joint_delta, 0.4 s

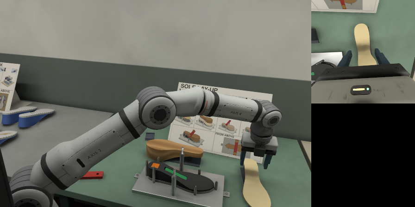R joints 73 53 52 11 69 -63, 309 -689 85, 20 -5 -98, -23 -97 0, 71. Torso joints 379. Base. Camera -472 -333 631, 93 1 -38, 2 -100 2

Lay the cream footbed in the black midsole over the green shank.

R501505495502497490500
